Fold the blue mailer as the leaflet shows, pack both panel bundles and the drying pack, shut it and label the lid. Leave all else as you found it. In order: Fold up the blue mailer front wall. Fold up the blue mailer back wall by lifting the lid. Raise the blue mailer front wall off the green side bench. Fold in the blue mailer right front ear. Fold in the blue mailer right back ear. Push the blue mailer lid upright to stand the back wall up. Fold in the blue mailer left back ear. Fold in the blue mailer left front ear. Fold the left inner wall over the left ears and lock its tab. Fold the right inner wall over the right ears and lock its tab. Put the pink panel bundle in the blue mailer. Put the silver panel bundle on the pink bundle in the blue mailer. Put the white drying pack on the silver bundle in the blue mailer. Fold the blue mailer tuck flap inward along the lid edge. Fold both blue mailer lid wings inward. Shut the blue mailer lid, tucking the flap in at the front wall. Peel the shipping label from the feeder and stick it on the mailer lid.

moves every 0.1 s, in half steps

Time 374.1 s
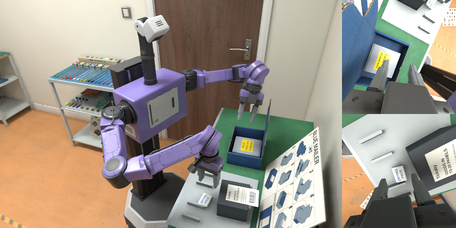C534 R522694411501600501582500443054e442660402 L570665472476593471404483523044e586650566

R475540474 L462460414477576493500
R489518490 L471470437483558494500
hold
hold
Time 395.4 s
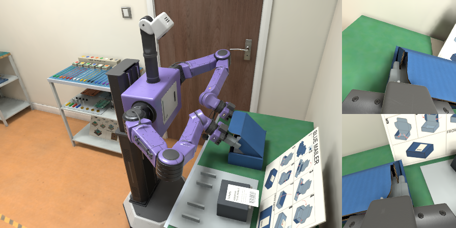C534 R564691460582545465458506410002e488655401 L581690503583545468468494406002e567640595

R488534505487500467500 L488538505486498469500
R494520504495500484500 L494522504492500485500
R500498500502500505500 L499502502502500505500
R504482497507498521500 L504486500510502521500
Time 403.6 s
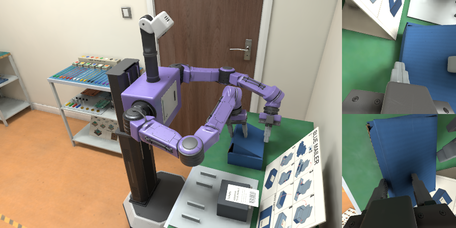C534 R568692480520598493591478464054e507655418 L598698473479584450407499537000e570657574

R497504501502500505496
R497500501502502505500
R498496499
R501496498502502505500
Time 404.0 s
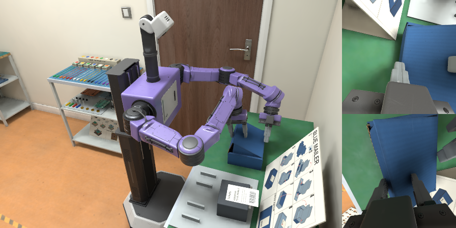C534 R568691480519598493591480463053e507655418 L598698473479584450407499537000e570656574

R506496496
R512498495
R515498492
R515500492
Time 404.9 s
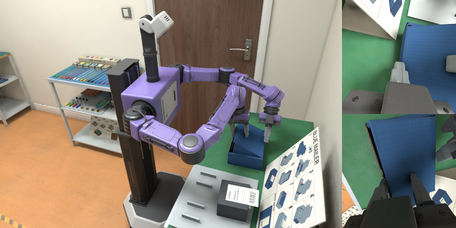C534 R569691479516598494591483463051e508654419 L598698473480584450407500537000e570657574

R504506497
R503512499
R501518498
R498520499
R492522503502500505500
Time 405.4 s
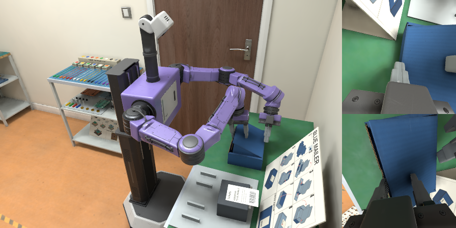C534 R569692479517598494591482463051e508655419 L598698473480584450407500537000e570656574

R481524506505500513500e498514499
R475522510507500517500
R470522512507502517500
R471524513506500514500
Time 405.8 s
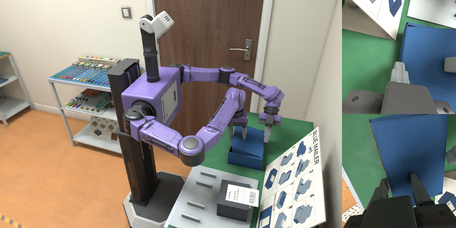C534 R566695480511599496592488463051e508656419 L598698473479584450407499537000e570656574

R478530509505500512500
R484536505503500508500
R489538504
R495530502
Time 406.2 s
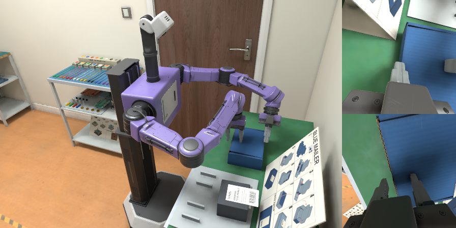C534 R563699481507600497592493463050e507658418 L598698473479584451407499537000e570657574

hold
hold
R499506502502500501503
Re501508503
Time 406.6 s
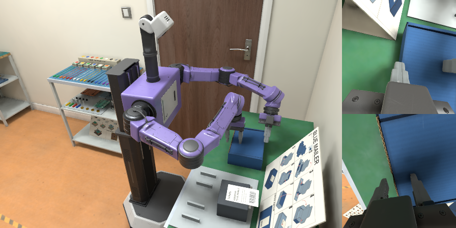C534 R563701481507600497592493462051e507659418 L598698473480584450407499537000e570657574

hold
hold
hold
hold
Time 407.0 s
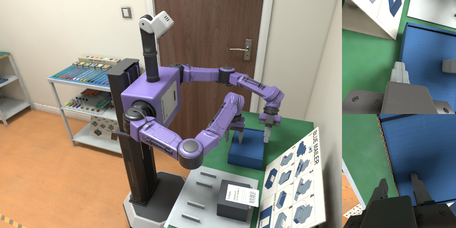C534 R563701481507600498592493462053e507659418 L598698473480584450407499537000e570657574

R497466487502502505491e498480495
R493430470505502509500e492454485 L502498501503500499500
R484414438507504512500e473448464 L507480508513500495500
R474422409510506516500e453452446 L513458518526500488500
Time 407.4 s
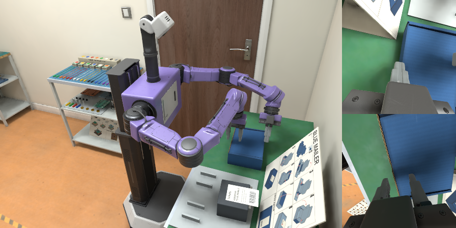C534 R562693477502600500592498461044e506655416 L599697474480586453407499537000e570656573

R466448385511508519500e440468437 L516442544535500484500
R462468370512508521500e429482436 L518438571537500483500
R460478364513508524500e427488439 L516446604537500485500
R460484364513508524500 L514454625533500487500
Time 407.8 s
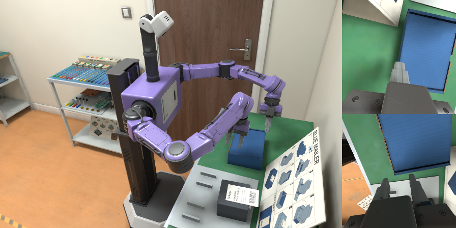C534 R556687458492599506590510458044e496651407 L601688484488594469407500537000e570647574

R458488363513508524500 L510462637530500488500e496462581
R459488362511508523500 L507466635528500489500
R458488359513508524500 L503476602521502493500
R460488360513508524500
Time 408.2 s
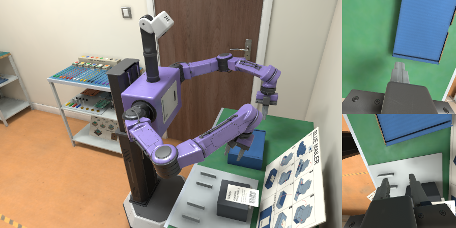C534 R550685437480597513586524455044e486649400 L602683502493598482407501537000e569641585

R459488362513508524500
R460488360511508523500e456454485
R459488362511508523500e466444492
R459486362511508523500e476436499
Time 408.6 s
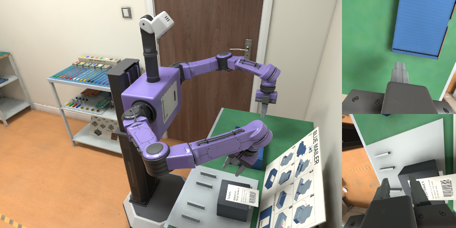C534 R544684417469593520581537454044e479643397 L602683504493598484407500538000e569640587

R459488362511508523500e490440506
R460490360510508521500e503442513
R460500360509508518500e513454515
R460510360506506514500e524462519
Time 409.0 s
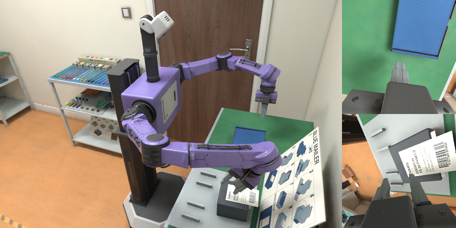C534 R538683396460588528574548453044e478635399 L602683504493598484407500538000e569640587

R459518362505504513500e536478522
R460522369504502511500e548492524
R471518401501502507500
hold
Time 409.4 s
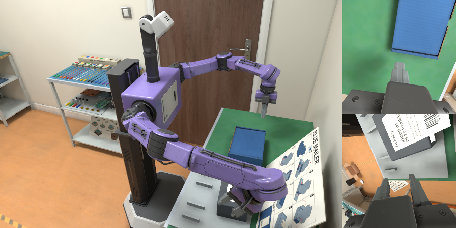C534 R533686378456585531570553453044e483632402 L602683504493598484407500538000e569640587

hold
hold
hold
hold
R500500500
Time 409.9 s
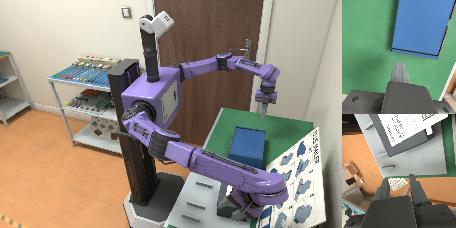C534 R532686376456585530570553453044e485633402 L602683504493598484407500538000e569640587

hold
B501500505
B500500519
R502500501 L501500503 B500500539
L502500505500498500500 B500500555
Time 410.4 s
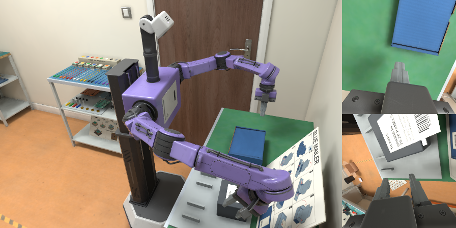C534 R539687379455585528572553456044e491633404 L603683510494599484406500534000e566640592

R504498506 B500500560
L502500505 B500500555
B500500540
B500500520
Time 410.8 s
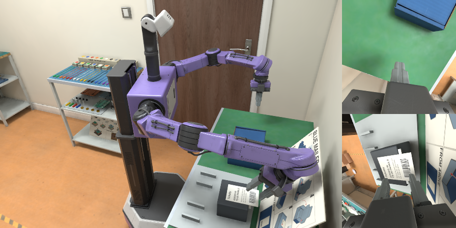C534 R562686394451585520578553467044e510633410 L604683534497598483402500518000e555640608

R497500496 L498500495
R496500496
hold
L500500500
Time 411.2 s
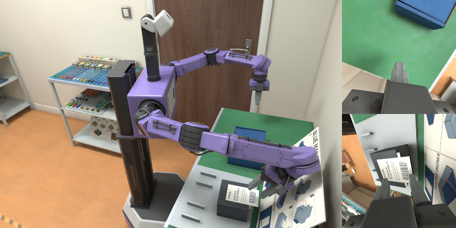C534 R562686394451585520578553468044e510633411 L604683534497598483402500517000e554640609

hold
R500500500
hold
hold
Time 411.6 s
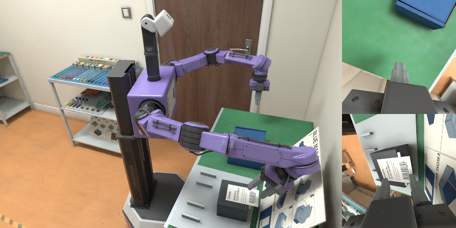C534 R562686394451585520578553468044e510633410 L604683534497598483402500517000e554640609

hold
R507508504497492496500
R513518506497486492500e498498499
R510534507
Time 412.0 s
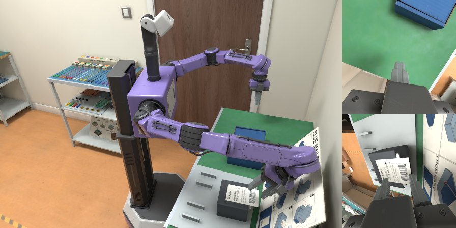C534 R563688395452586518580552471044e510633410 L604683534497598483402500517000e554640609

R502546505
R490552506499496497500
R481552506
R483538507
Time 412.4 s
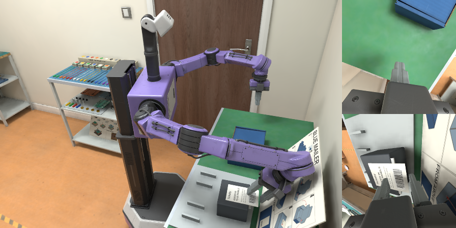C534 R562695396452586516582550472044e508634409 L604683534497598483402500517000e554640609

hold
R491500505
R492482503
R490472502
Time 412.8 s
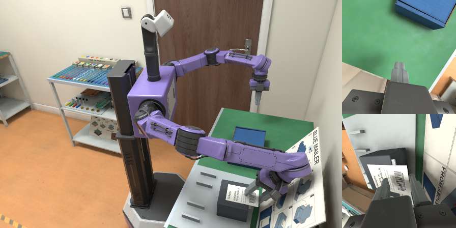C534 R560696396453587516582550472044e506634407 L604683534497598483402500517000e554640609

R490468502
R492474503
R495484502
hold
